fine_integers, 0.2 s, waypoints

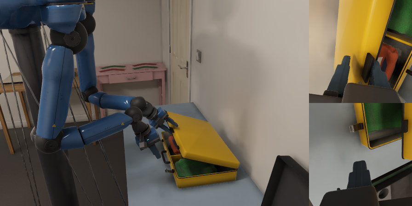R 359 -156 188, 42 0 -91, 91 0 42, 0. L 469 32 208, 74 0 -67, -67 0 -74, 36. Base. Camera 225 -1051 831, 13 91 -40, 99 -16 -4
35895,-15567,18797,19830,19801,4352,0,46922,3213,20750,-17284,17183,-7692,3640,0,0,0

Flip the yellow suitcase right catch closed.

35925,-15566,18782,19830,19802,4347,48,46115,3250,18729,-17209,17115,-7774,3616,5,-10,-3
